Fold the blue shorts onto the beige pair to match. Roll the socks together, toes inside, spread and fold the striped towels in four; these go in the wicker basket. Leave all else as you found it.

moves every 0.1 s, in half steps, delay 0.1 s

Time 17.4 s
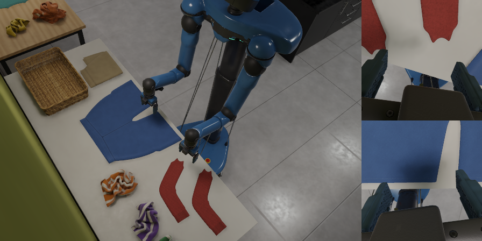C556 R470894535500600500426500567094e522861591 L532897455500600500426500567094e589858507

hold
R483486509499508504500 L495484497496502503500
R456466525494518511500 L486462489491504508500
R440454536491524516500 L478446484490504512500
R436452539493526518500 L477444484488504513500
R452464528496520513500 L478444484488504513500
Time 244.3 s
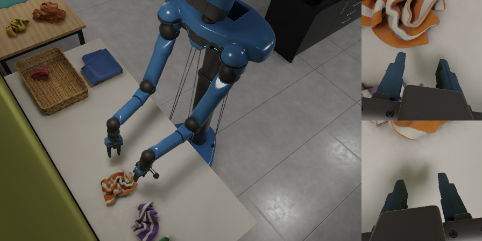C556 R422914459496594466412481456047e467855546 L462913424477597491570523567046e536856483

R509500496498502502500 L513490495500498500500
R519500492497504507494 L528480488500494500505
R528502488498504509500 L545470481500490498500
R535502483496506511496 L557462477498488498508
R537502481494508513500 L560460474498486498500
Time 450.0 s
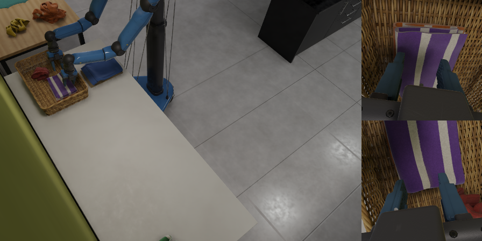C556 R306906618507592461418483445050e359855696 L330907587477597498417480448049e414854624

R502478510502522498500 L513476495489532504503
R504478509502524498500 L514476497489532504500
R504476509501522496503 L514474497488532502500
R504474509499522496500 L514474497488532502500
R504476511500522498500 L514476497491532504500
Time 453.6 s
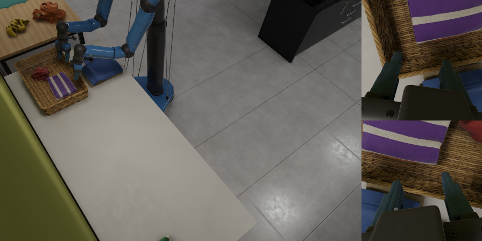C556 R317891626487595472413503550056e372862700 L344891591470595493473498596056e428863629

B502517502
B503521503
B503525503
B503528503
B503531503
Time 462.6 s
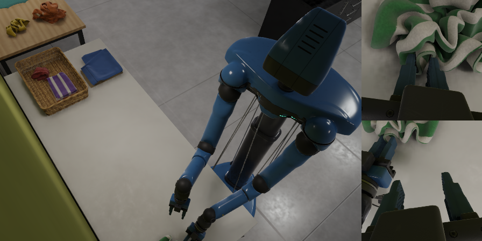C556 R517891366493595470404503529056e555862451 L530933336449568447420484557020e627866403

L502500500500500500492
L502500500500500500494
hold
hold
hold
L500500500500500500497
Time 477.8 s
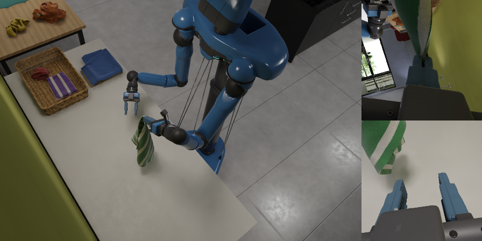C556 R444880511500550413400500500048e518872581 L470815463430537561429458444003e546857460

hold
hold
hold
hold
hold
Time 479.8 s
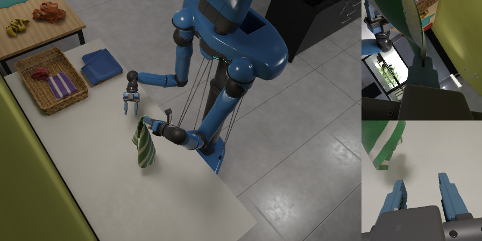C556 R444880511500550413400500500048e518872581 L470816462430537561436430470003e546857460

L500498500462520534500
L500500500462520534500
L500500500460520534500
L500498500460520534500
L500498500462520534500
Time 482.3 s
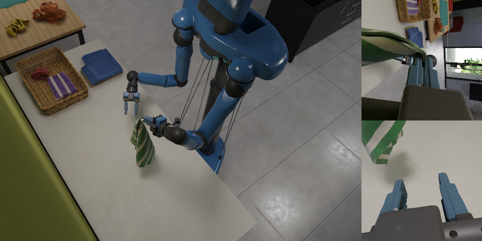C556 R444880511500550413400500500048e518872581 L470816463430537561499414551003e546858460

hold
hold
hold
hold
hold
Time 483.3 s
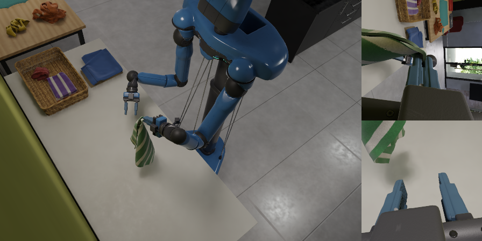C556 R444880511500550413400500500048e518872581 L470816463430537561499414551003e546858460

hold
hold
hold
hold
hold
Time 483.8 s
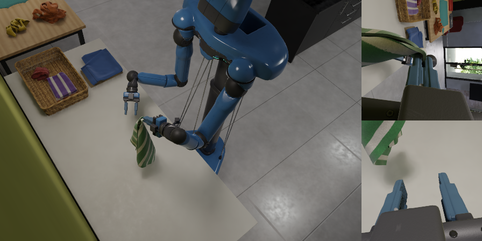C556 R444880511500550413400500500048e518872581 L470816463430537561499414551003e546858460

hold
hold
hold
hold
hold
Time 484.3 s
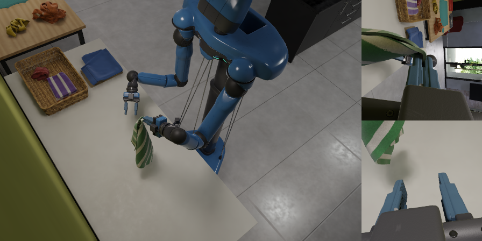C556 R444880511500550413400500500048e518872581 L470816463430537561499414551003e546858460

hold
hold
hold
hold
hold
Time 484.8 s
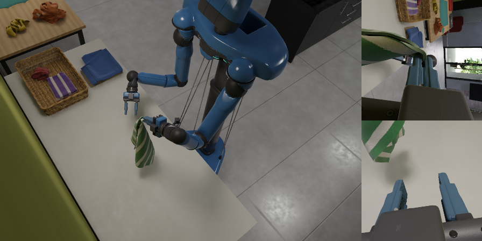C556 R444880511500550413400500500048e518872581 L470816463430537561499414551003e546858460

hold
hold
R513506495500504500500 L500494500
R527512491498506500500 L500490500
R542520486498510500500 L502486500
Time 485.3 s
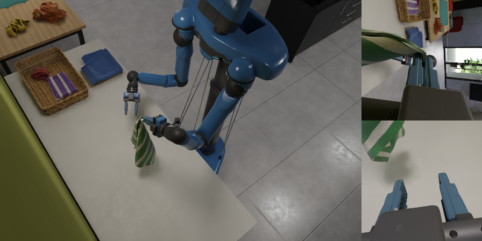C556 R445880510499550413400500501048e520872581 L470815463430537561499414551003e546857460

R551524482498514500500 L502482502
R557526479498514500500 L502480502
R557528479498514500500 L502480500
R555528479498514500500 L500482500
R555528479496516501500 L498482500
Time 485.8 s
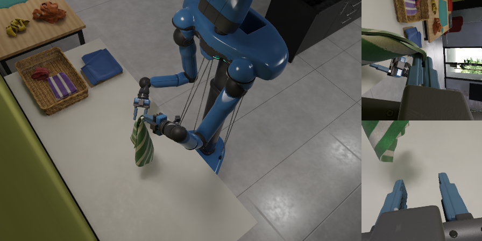C556 R458887505489549413401500513048e536869590 L470811463430537561499414551003e543855458

R554526475496516501500 L500484502
R550524472496518501500 L500486502
R543520469494518503500 L500488500
R537516468493518503500 L500490500
R531512470493516503500 L500492500
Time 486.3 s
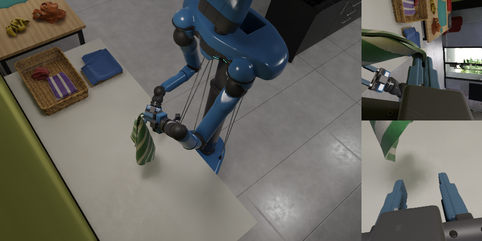C556 R472894497474545415404499529048e539864608 L470807463430537561499414551003e541853456

R525508473492514502500
R521506473492512502500 L500496500
R519506474494512503500 L500496500
R519506474494514503500 L500496500
R521506473494514501500 L500496500
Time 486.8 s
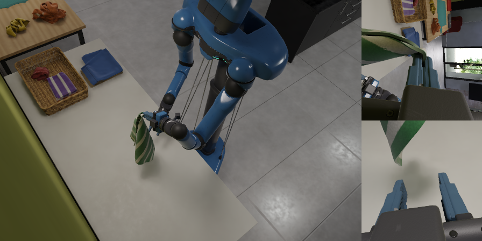C556 R479897489462539416409499541048e526865614 L470805463430537561499414551003e541852455

R521508471492514502500 L500496500
R521506471493516503500 L500496500
R521504473493514503500 L500496500
R518504478494512501500 L502496500
R510502488496508501500
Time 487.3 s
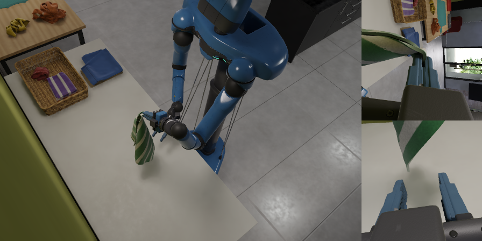C556 R485899481450532420415500553048e515868608 L470805463430537561499414551003e540852455

hold
hold
hold
hold
hold
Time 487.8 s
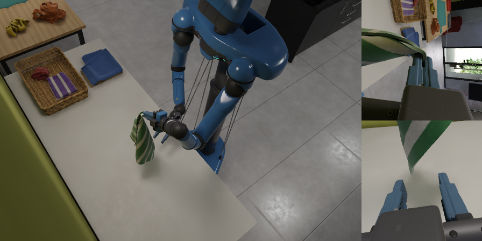C556 R487899480447531421417500556048e514869605 L470804463430537561499414551003e540852455

hold
hold
hold
hold
hold
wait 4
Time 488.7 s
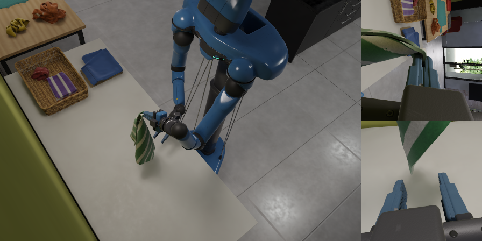C556 R486899480447531421417500556048e514869605 L470804463430537561499414551003e540852455

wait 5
R500500498
R498502492
R497506482498498500497
R495512473498498502500
R493514465496498503500
R492516461496496503500
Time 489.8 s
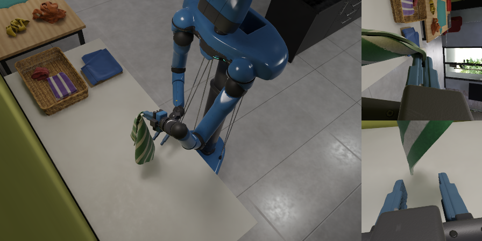C556 R486901476447530420417500555048e514870601 L470804463430537561499414551003e540852455

R492516461
R491516463498498500500
R487514464498498500500
R484512462498498502500
R483510463
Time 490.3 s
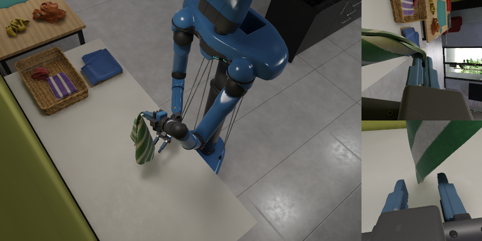C556 R483905465449527418415500553045e515871591 L470804463430537561499414551003e540852455

R479512465
R479512467
R482508473
R488504482
R494502491
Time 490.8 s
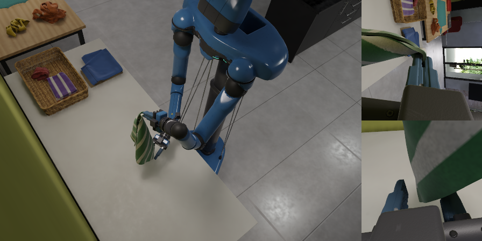C556 R477908456449526418415500553045e515872581 L470804462430537561499414551003e540852455

L500498502
hold
R500500502500500500488
hold
hold
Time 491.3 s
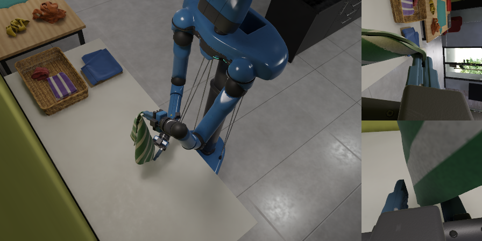C556 R476909455449526418415500553045e515872579 L470804463430537561499414551003e540852455

hold
R500498500500500500489
hold
hold
R502500500500500500489
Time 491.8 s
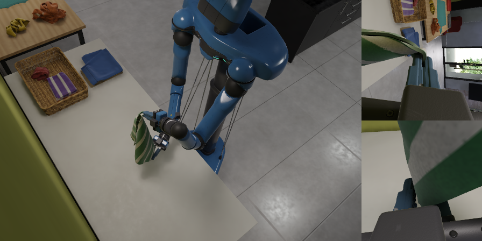C556 R476909455449526418415500553022e515872579 L470804463430537561499414551003e540852455

hold
hold
R500500502500500500495
R500500502500500500495
hold
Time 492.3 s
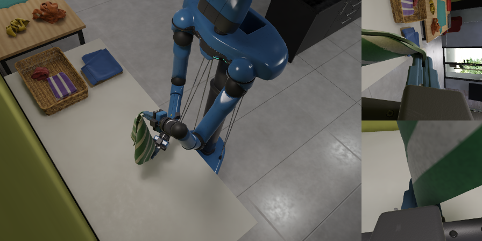C556 R477909455449526418415500553007e515872579 L470804463430537561499414551003e540852455

R500498500
hold
hold
hold
R500500500
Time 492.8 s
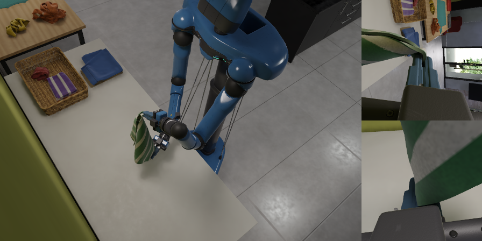C556 R477909455449526418415500553007e515872579 L470804463430537561499414551003e540852455

hold
hold
hold
hold
hold
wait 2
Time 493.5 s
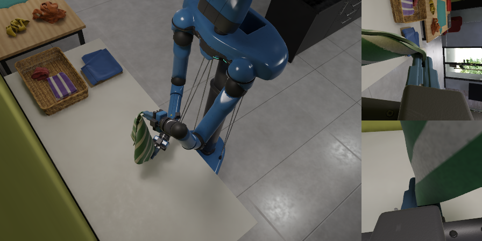C556 R477909455449526418415500553007e515872579 L470804463430537561499414551003e540852455

hold
hold
hold
hold
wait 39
R498498511502500500500 L498502498506498497500
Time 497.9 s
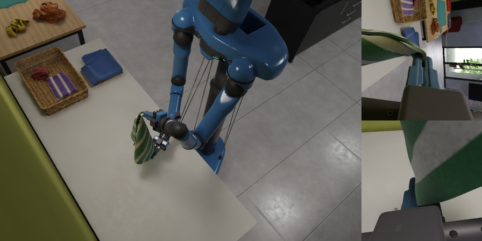C556 R477909455449526418415500553007e515872579 L470804463430537561499414551003e540852455

R496494521504498499500 L495506495511494494500
R494492532506498499500 L491510494518492490500
R492490540506496499500 L488512492524490485500
R490488545506496501500 L488514490526488485500
R490488545508496500500 L488514490526486485500
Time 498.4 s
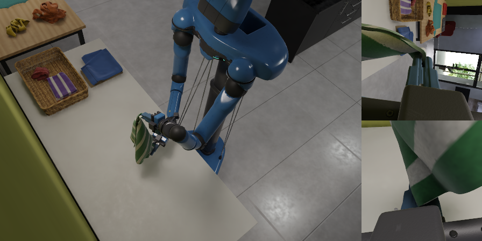C556 R475907461451530418414499551007e516872586 L468806461429534562489408538003e541853456

R490488543508496498500 L488514490528486484500
R490488543506496499500 L488512490528486484500
R490490545508496500500 L487514488526488485500
R490490545508498500500 L487514488526488485500
R492488542506498501500 L488514490528486484500
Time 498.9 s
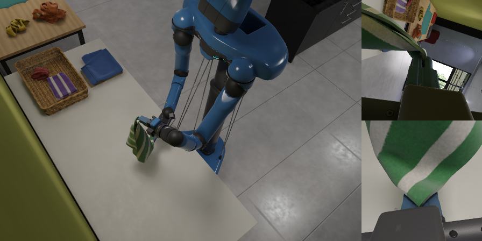C556 R473904474454536419412495548007e520870598 L464810458427530561472405512003e544855458

R490488543508496500500 L488512490526486485500
R490490545508496500500 L488514490526488485500
R490488545508496500500 L488514490528488484500
R490488545508496498500 L488514490526488485500
R490490543508496498500 L486514489526486485500
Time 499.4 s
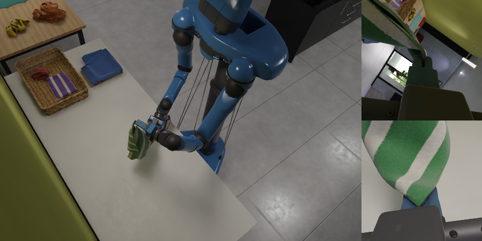C556 R470901486457542420411492544007e526868606 L461814455424526559457411484003e545857459

R490490543508496500500 L486514489528486484500
R488488541508496500500 L487516488528488484500
R487488539506496501500 L487518488526488485500
R487486537506498501500 L486518489526486485500
R487486537508498500500 L484518491526488485500
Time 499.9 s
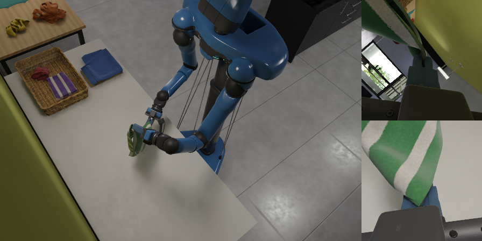C556 R467898498460548422409490540007e535865610 L457819452420523556449426457003e547858461

R487486537508496500500 L484518489526488485500
R485486536508496498500 L484520489526486485500
R484486534508496498500 L484522489528486484500
R484486532508496500500 L484524489527488482500
R483484530508496500500 L483524487526488485500
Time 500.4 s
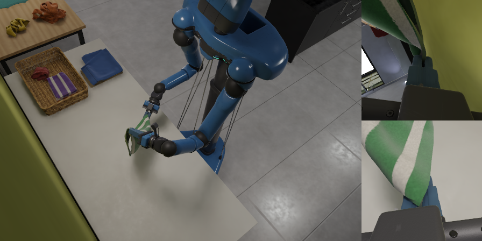C556 R463894508463554424408488536007e544863606 L452825449417522551446448434003e548859463

R481484528508496498500 L483524487526488485500
R479484527508496498500 L484524489526486485500
R479484527508496500500 L482526489526486485500
R481484526508496500500 L482526489528488484500
R478482525508498498500 L482528489526488485500
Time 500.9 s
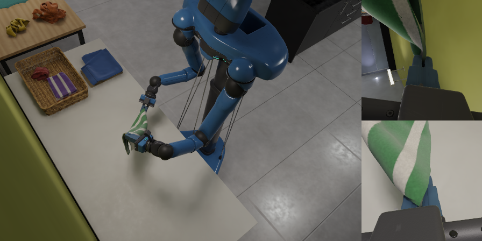C556 R458890516467560427406485531007e547865598 L447832446415522547449475418003e548860464

R478484525508498498500 L479528488526486485500
R478484525508496500500 L479528488525486483500
R478482525508496500500 L482528489525488483500
R478482525508496498500 L482528489526488485500
R479484527508496498500 L481528487528486484500
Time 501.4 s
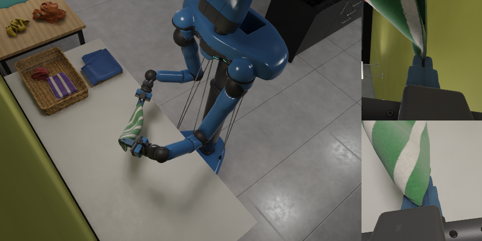C556 R452885523469565431405484527007e543867590 L442840443413525543457504410003e547860465

R478482525508496498500 L481528487528486484500
R478482525508496500500 L482528489526486485500
R478484525508496500500 L482528489526488485500
R480484524508496498500 L482528489526488485500
R480482524508496498500 L482528489526486485500
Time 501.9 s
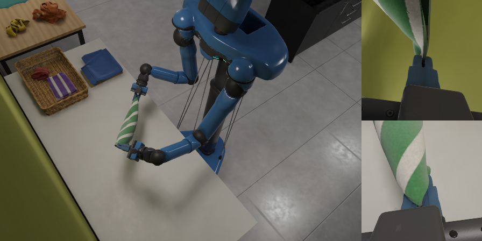C556 R446880530472571435404483522007e535870584 L436848439412527539471533410003e546859465

R480482524508498498500 L484528489526486485500
R483486520508498498500 L486522491520490488500
R489490514 L491514494515494491500
R493494507502498502500 L495506497507496495500
hold
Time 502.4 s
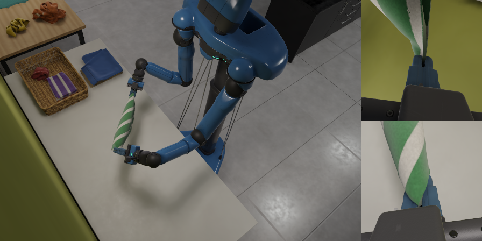C556 R442876535475575439403483519007e525872581 L432855437412531536485554417003e544858464

hold
hold
hold
hold
hold
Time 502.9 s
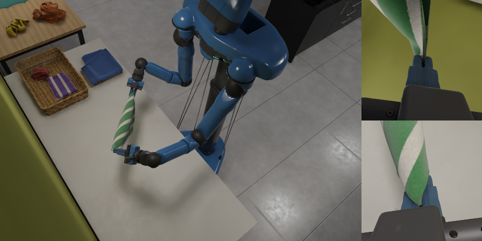C556 R441876536474575439403482518007e525872581 L432855437412531535486554417003e544858464

hold
hold
hold
hold
hold
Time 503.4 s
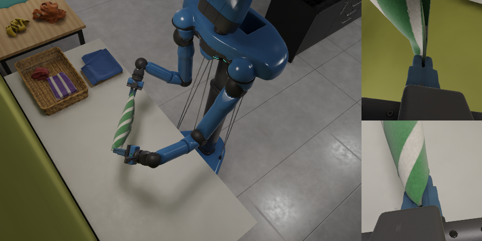C556 R441876536474575439403482518007e525872581 L432855437412531535486554417003e544858464

hold
hold
hold
hold
hold
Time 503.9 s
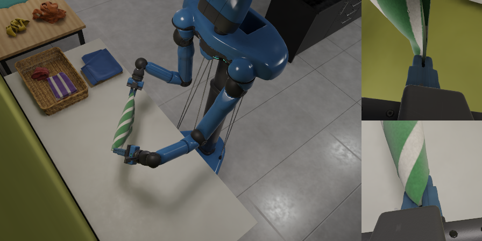C556 R441876536474575439403482518007e525872581 L432855437412531535486554417003e544858464

hold
hold
hold
hold
hold
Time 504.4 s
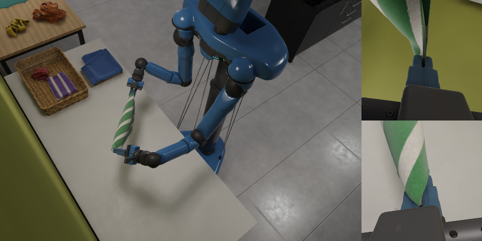C556 R441876536474575439403482518007e525872581 L432855437412531535486554417003e544858464

hold
hold
hold
hold
hold
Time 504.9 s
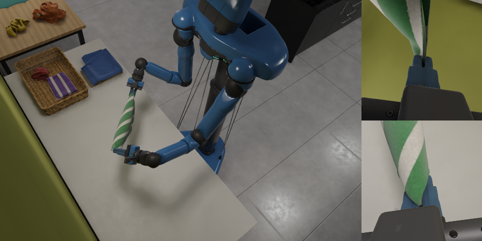C556 R441876536474575439403482518007e525872581 L432855437412531535486554417003e544858464

hold
R500504500 L500514500500502500500
R498512500502500498500 L498532500498504500500
R498520500504500497500 L496548501496508499500
R498524498504500499500 L496560501494510499500
R495524497504500499500 L496564501494510499500
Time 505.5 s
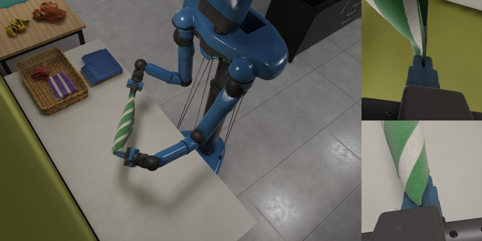C556 R441880536475576440403483518007e525872581 L431863437414532539482552417003e543858464

R498524498504500497500 L496566503494510499500
R500524498504500497500 L500564502494510499500
R504526499506500497500 L504560501494510499500
R512526500506500499500 L514554497491512498500
R522526498506500499500 L524550495491514498500
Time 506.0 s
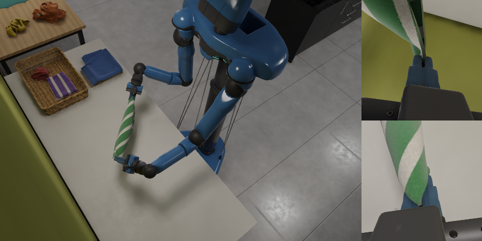C556 R441887535477580444403484517007e526871582 L431881437418535545474547416003e541856462

R536528495507500497500 L537544493492516500500
R546530495507500497500 L547538493490516500500
R550528496507500497500 L555534491489516498500
R555530497507498497500 L559532490489518498500
R555532497509498496500 L559532490489518498500
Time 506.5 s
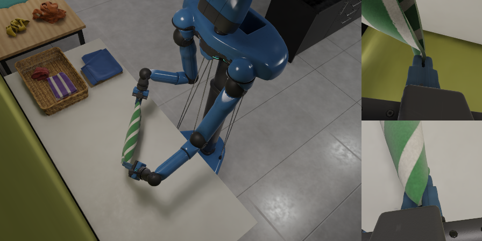C556 R452895534479584450402486516007e536870586 L443892435426541553462540417003e543855459

R554532496509500494500 L558534493489518498500
R552534496509500494500 L556536493489518498500
R553538498509500496500 L553540492487520498500
R553542498511500496500 L549540492487522498500
R551544498511500494500 L549542492487522498500
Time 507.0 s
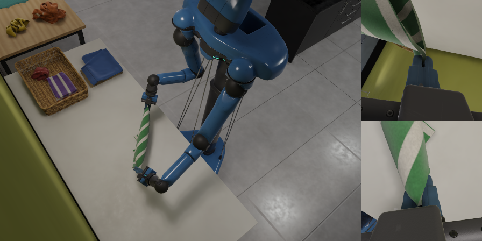C556 R467905533483589458402488515007e544866596 L459903433437548561448531421003e547856456

R549544499511498494500 L547544493487520498500
R549546499511498494500 L546544493487520498500
R549546499511500494500 L547544493485522497500
R551546498511500494500 L548544495485522497500
R550544496511500494500 L547544493487520498500
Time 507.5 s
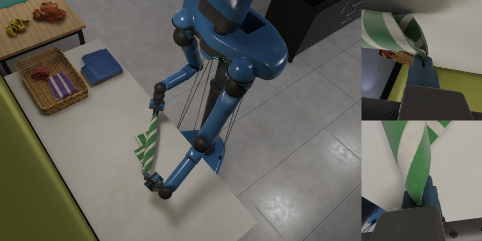C556 R480918532489594468401492513007e543863607 L472915431450557566433523430003e547853451

R547542499511500494500 L546544493487520498500
R538534499507500497500 L538536495489518498500
R528524499506498497500 L526524495492512500500
R515512501 L514512497496506499500
R504504501
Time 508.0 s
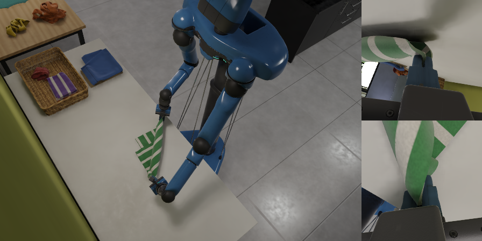C556 R491928531492597476401495512007e535863615 L482925429461563567423518438003e547850447

hold
hold
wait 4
R500498500500502500534 L502500500498502500500
hold
L500498500
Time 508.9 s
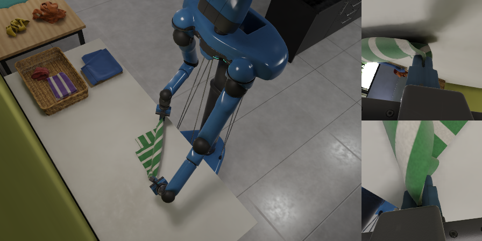C556 R491928531492597476401495513007e535863615 L482925429462564567423518439003e547850447

hold
hold
L500500500
hold
hold
R500480502502498500500
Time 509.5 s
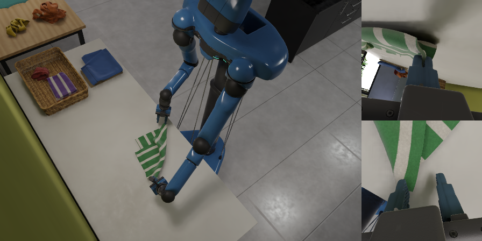C556 R491928531492597476401495513041e535863615 L482925429462564567423517439003e547850447

R501456504504496501500
R496434503506494501500
R494424499508492500500
R484436481508488500500
R474456458508482500500
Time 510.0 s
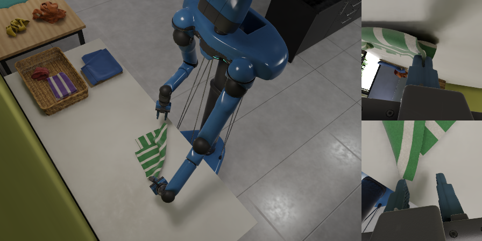C556 R490915532493598480400494508041e534864613 L482925429462564567423517439003e547850447

R461478438508478500500
R453494426508476500500
R451498418508476500500
R451498418506476501500
R452498420506476501500
